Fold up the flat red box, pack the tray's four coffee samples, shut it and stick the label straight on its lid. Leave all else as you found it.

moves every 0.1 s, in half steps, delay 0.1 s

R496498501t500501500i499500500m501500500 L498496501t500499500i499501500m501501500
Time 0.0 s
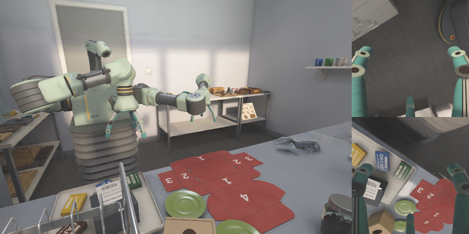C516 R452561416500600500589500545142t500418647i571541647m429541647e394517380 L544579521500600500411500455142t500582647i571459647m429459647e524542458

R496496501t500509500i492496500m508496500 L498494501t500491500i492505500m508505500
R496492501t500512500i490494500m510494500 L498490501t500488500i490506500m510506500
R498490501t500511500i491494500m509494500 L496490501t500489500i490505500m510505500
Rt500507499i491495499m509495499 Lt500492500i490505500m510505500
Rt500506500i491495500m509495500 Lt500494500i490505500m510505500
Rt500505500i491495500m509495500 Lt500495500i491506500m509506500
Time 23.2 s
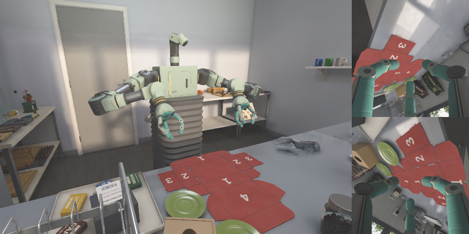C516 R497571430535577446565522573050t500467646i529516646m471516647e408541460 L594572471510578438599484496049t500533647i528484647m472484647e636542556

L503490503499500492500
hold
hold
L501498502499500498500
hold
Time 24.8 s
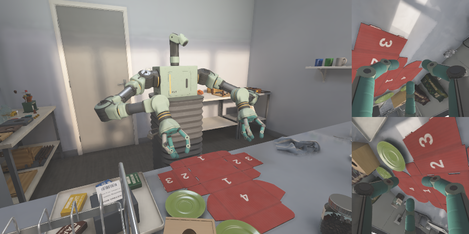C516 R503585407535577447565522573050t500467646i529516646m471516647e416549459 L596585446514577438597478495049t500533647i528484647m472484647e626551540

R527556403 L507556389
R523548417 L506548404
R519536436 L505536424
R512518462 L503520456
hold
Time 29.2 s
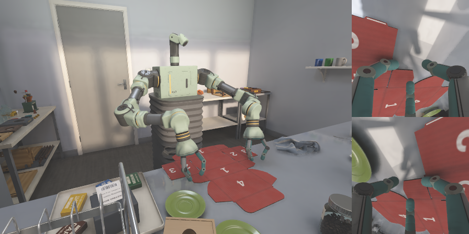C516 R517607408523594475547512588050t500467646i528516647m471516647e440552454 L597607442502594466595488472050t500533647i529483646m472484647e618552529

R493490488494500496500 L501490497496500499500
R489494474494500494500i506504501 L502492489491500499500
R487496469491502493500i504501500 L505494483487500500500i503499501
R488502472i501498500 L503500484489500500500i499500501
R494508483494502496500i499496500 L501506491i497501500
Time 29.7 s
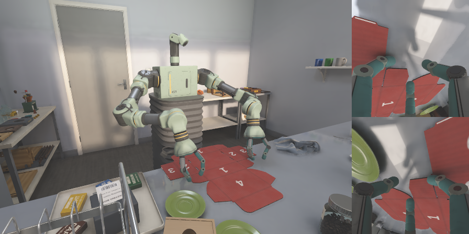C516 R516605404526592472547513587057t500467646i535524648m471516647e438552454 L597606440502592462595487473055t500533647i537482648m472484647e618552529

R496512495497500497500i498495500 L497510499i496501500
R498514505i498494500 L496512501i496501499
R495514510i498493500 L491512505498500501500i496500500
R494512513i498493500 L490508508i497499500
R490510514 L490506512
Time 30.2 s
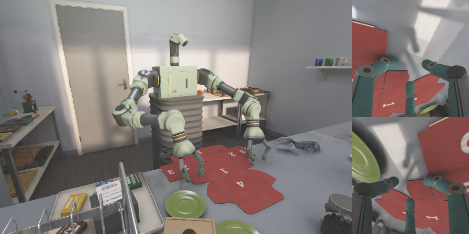C516 R515606405528592471547513587051t500467646i530518646m471516647e437553455 L597607440502592460595486473049t500533647i529486646m472484647e618554530

R490506514i501496501 L490502512i500496501
R490504512 L490502512i502494501
R490502512i505500502 L490500512i504493502
Ri507502502
Ri508503502 Li506494502
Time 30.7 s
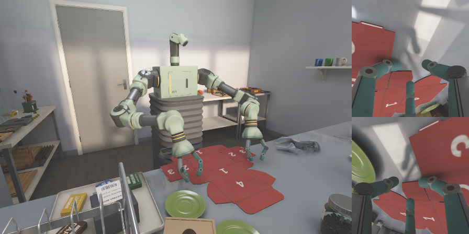C516 R514607407528591471547514587046t500467646i524512645m471516647e434554455 L595608442502591459595486473047t500533647i524486646m472484647e619554532

Ri509504503 Li507494502
Ri510505503 Li508494502
Ri511506503 Li509494502
R498500501i512507503 Li510494502
R496490501i513508503
R496480501i513509503 Li510494503
R496472501i512508503 Li511494503
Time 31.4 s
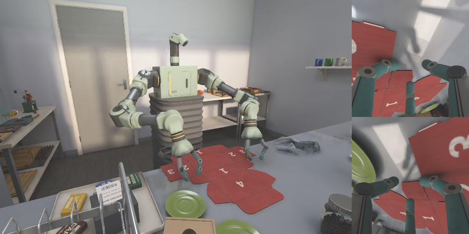C516 R513606407528591470547514587049t500467646i528514646m471516647e434554456 L595607442502591459595486473048t500533647i526484646m472484647e619554532

R499474496i509506501
R502482470i500501500 Li511493503
R504496447i493497498 Li512493503
R505510449i492496498 Li512493502
R502518470
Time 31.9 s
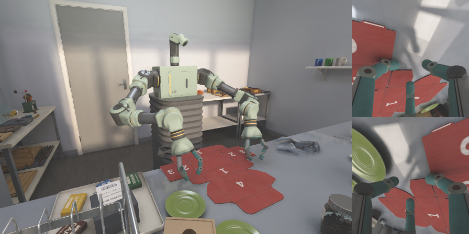C516 R513604402528591470547514587054t500467646i533519647m471516647e435552454 L595607442502591459595486473049t500533647i527484646m472484647e619554532

R499520492i497498500 Li512493502
R496516501
R495510510 Li513494503
R493504517
R490502520 L499504503
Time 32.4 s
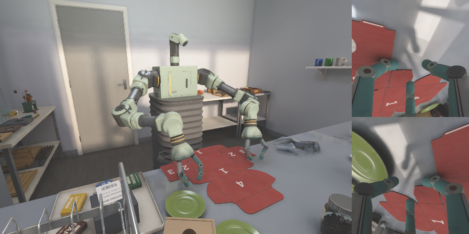C516 R513607400528591470547514587049t500467646i527516646m471516647e437553454 L595607442502591459595486473049t500533647i528484646m472484647e619554532

R491500522 L498504501
R488498521i503502501
R489498523i504503501 L497504503i513494502
R488498521i505503501 L496506506
R488500521i505503501 L495506508
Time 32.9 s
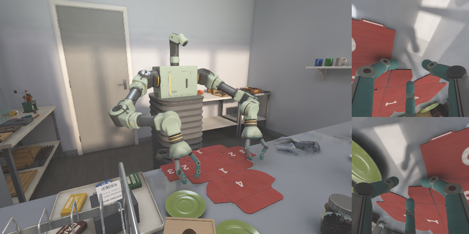C516 R511607404528591470547514587048t500467646i526515646m471516647e433554455 L595607441502591459595486473050t500533647i529484647m472484647e619554531

Ri505503501
R495500510i506503501
Li512492503
Ri507503501
Ri507503502
R501498502 L497504503
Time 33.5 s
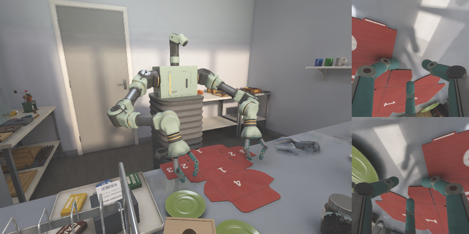C516 R510607406528591470548514587049t500467646i527516646m471516647e431554456 L595607442502591459595486473050t500533647i529484647m472484647e619554532

R499490498i507504502 L501496502
R499480496i507504502 L503486501i512491502
R499466498 L501470502i511492502
R501454504 L496458506i508494501
R508456512501496504500i497498499 L485454512i502499500
R518468521505492507500t500495500i500500499m496503500 L470464522499500498500t500505500i497502498m495497500
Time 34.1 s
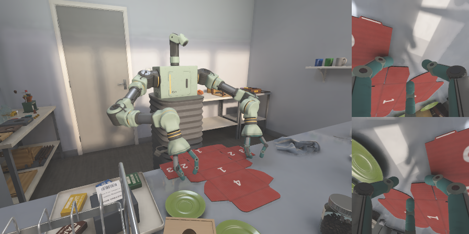C516 R510603406528591470547514587054t500467646i534520648m471516647e430552455 L595603442502591460595486473058t500533647i539477649m472484647e620552531

R541484536510484516500t500487500i507504499m488507500 L440478541i495504498
R560496549516476522500t500479500i516509499m482511500 L413488559499500496500i495503499m496498500e494512500
R577504560518470527500t500475500i521512500m478513500 L392492573499500496500i497502499
R580506563520468527500t500480500i518510500m482510500 L385492577498498494500
R581508565521470529500t500489500 L385492577
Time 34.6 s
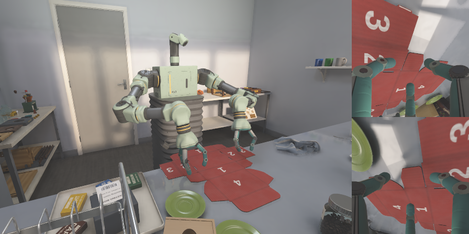C516 R519600413520596481535511593091t500446647i546527647m454526647e442547451 L582599451504591459595484473061t500538647i534480647m467481647e620552532

R576508564520470527500 L385492577499498496500
R567508557518474526500 L385492575501500496500
R555512546514478521500 L385492575500500494500
R537520531509484514500 L388492574
R519530519 L395496569499498496500e439500437
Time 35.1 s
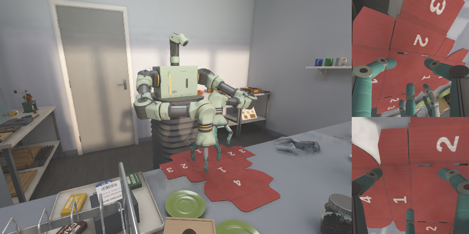C516 R534603426503600498513502599114t500435647i557533647m444532647e466544451 L557597467507590458595480474060t500538647i533481646m467481647e614553524

R507536508 L415504554e444506450
R501536504500500500500 L435514538497498497500e452518466
R499530503 L457524522495500498500
R499524503 L471528513495500498500
L483522506
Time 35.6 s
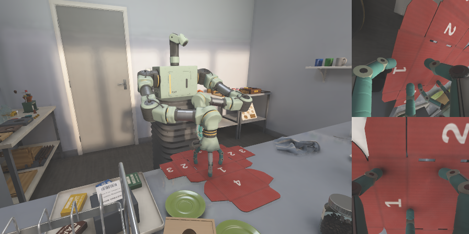C516 R537609428500600500509500600115t500435647i557533647m444532647e471547453 L540599478510589456594477475060t500538647i533481646m467481647e603554514

Ri499500500m499500500
R497520503 L498502501
Rm499501500
Ri498499501
L500500500498500501500
L499512503491500499500
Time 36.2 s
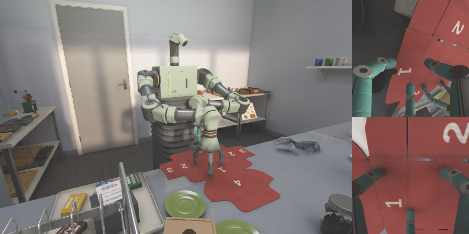C516 R537610428501600500509500600116t500435647i558533646m444533646e472547453 L538602479511588454594476476060t500538647i533481646m467481647e600557515

Ri497499502 L497526503484498497500
Rm498500501 L498542505479498495500
L497548503479498495500
Rt500499500 L500544500
Ri496498502 L504532492493500498500
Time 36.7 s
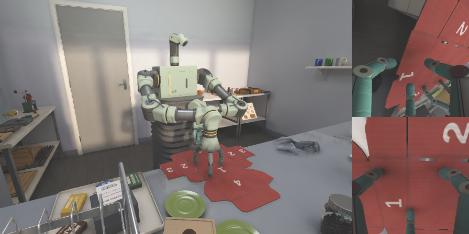C516 R537609428500600500509500600115t500435647i558533646m444533647e472547453 L538608479513583445594472479060t500538647i533481646m467481647e599565519

L510516480
Rm497500500 L513504472
L511492473
L509484478500502500500
Ri495498501 L504468488503506501500
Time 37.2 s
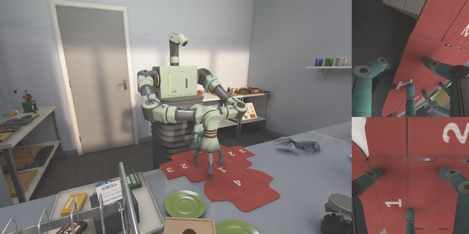C516 R537609428500600501509499600115t500434647i558533647m444533647e472547453 L539612475513581443594471480060t500538647i533481646m467481647e600566521

L502454493504510501500
L499444492507512502500
L503442484507514502500
R497520503498500501500m497501500 L508444476510514503500
L514446467510516505500i496503500
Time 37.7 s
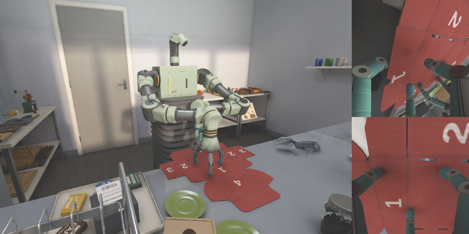C516 R537609428500600501509499600115t500434647i558533646m444532647e472547453 L540604472509583445592472473063t500538647i536479647m467481647e603559517

Rm496501500 L517454458511516507500i494504499
Ri495497502 L518460451512516509500i492506499
L522472443512516509500i490508498
R498520505 L523480441512516509500i488509498
Ri495497501 L524492438510516509500i487510497
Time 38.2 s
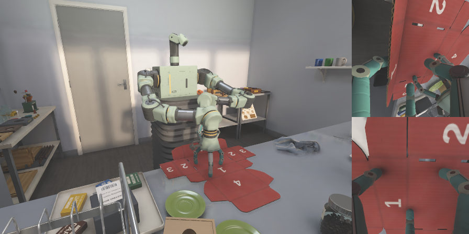C516 R537609428500600501509499600116t500434647i557533647m443532647e472547453 L543595464499588452589479460066t500538647i540476648m467481647e609549517

Rm497502500 L525504440510514509500i487509497
Rt500501500 L523516445508514510500i487509497
L518522451507516508500i487509497
L516524460506514506500i488508497
L511520473505510502500
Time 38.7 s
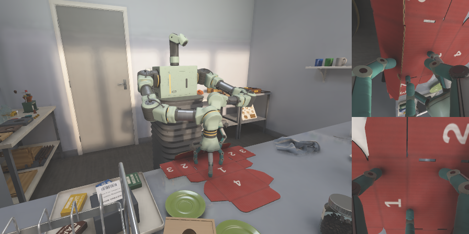C516 R537609428500600501509499600116t500434646i557533646m443532647e472547453 L547596453488591460585489449059t500538647i532481646m467481647e610548518

Rm497503499 L507514483i494506499
Li495507500
Rm498504500 L503510490i496507500
Li496508500
Ri494497502 Li497508500
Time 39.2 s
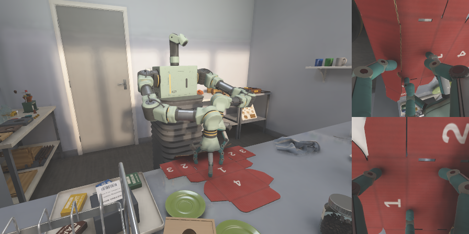C516 R537610428500600501509499600116t500434646i557533646m442532646e472547453 L548598450484592464583492445059t500538647i530480645m467481647e610548517

Rt500502501 L502510495i497508501
Rm499503500 L499502503495496498500i498509501
L497494514492492496500
L491486529489488493500i499508501e503510508
Rm500503500 L487482541487484492500e504504505
L479484554488482490500i501504500e497504499
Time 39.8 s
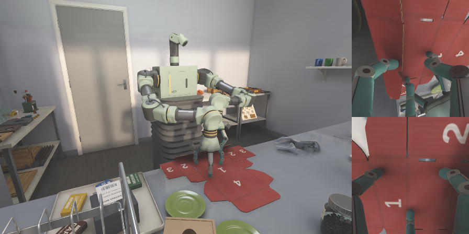C516 R537609428500600500509500600116t500435647i557533647m442533646e472547453 L547596452487591461585490448057t500538647i529484647m467481647e610548517

Rt500501500 L477492559488482490500i503501500e494500494
Rm500502501 L474502563488484490500i504499500
Rm500501501 L477508561489484493500t500502500i506497500m498499500
L498490554499480504500t500511500i514492500m491495500
L521464541511474517500t500519500i518486500m484491500
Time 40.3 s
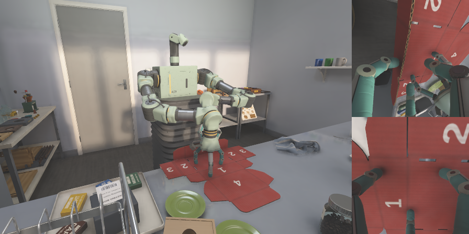C516 R537609428500600500509500600116t500435647i557534647m443534647e472547453 L543595464499587451589479460059t500538647i532486647m467481647e609549517

Ri493495501 L541444530520472527500t500517500i515487500m485491500
R498518505m501501500 L543442525523470530500
R496508506498494501500t500501500 L542448517523472530500
R496494508498490501500 L541456509523472530500i501499500
R495482510498484501500 L539464503522472532500
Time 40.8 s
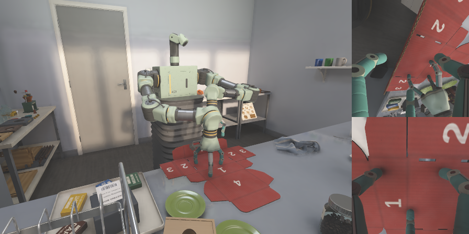C516 R537609428500600501509499600116t500434647i557533646m442533646e472547453 L549586471493592461598498478100t500558647i550472647m450471647e617540521

R495472517497480499500 L538468499522470532500
R494472530499476498500t500499500i501500500m501499500 L535470498522470532500
R491482546499472498500i505503499m500499500 L537474495522472530500
R489494557500466500500 L535476492522472530500
R488500566500462500500i504503499m500499500 L536480489522472530500
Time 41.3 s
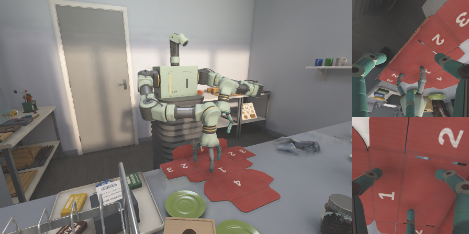C516 R537606432500600500494500600112t500435647i553530647m443534647e469546452 L557580471478594474597523502100t500558647i550471647m450471647e625535529

R489500570500462500500 L536482487522472530500
R488500568500462500500i501501500 L536482487522472530500
R490500561500468500500 L536482487523472530500
R492498550502474499500 L534482488522472530500
R494498530503484501500 L534482488522470530500
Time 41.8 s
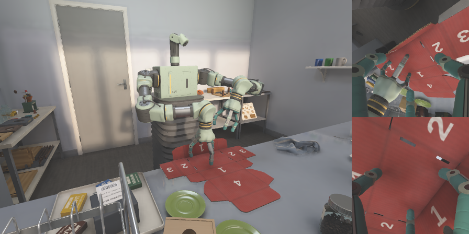C516 R535606446500600499467501594115t500434647i557533647m443533647e464548452 L565576469461591483586542527100t500558647i550471647m450471647e629534535

L534482488522470530500
L536482487522470530500
L536482487522472530500
R498498501 L534484488522472530500
L532486489522472530500
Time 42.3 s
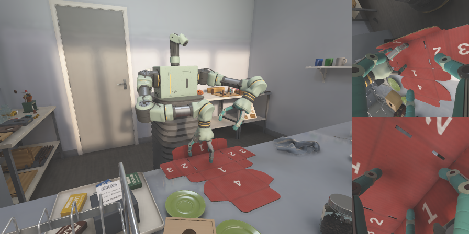C516 R534606450500600500460499592115t500434647i557533647m443533647e464548452 L573572466444582487567553552100t500558647i550471647m450471647e631533538

L531488487522472530500
L531490485522472530500
L530492483523472530500
L529494481523470530500
L527496480522470530500
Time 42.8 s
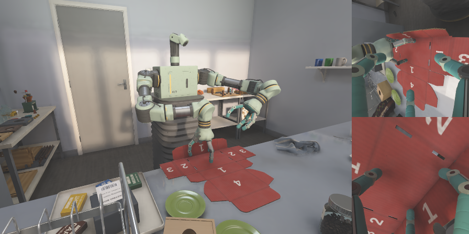C516 R534606450500600500460499592115t500434647i557533647m443533647e464548452 L580570462429569487541555573100t500558647i550471647m450471647e631534540

L527500480522470530500
L524502479522472530500e487528488
L523506475522472530500e481538483
L521510471522472530500e472554482
L519514470522470530500e471556479
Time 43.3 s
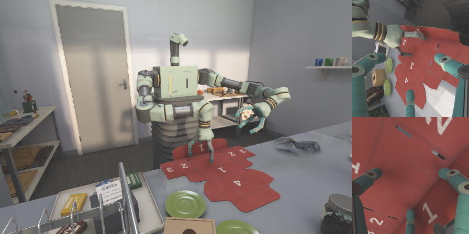C516 R534606450500600501460499592115t500434647i557533647m443533647e464548452 L585569457418554481511547588100t500558647i550471647m450471647e630539539

L516518469522470530500e468556475
L516522467522470530500e465552474
L514524463522472530500e456552467
L512528462522472530500e454550466
L511528460522470530500e456544465
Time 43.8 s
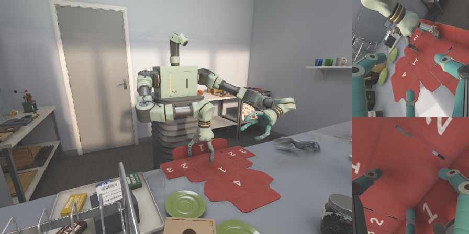C516 R534606450500600500460499592115t500434647i557533647m443533647e464548452 L590574449413539470482531593100t500558647i550471647m450471647e623550535

L512530462522470530500e454540466
L511528460522470530500e452534462
L511528464521472529500e456528461
L506520475516480520500e466516470
Le482504481
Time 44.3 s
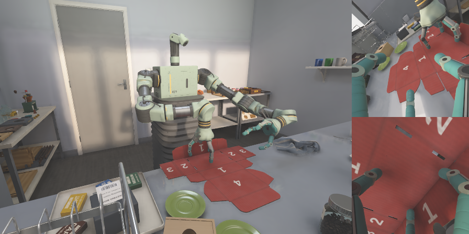C516 R534606450500600500460499592115t500434647i557533647m443533647e464548452 L593580440413525457457508590100t500558647i550471647m450471647e614559529

L497498499
hold
hold
hold
hold
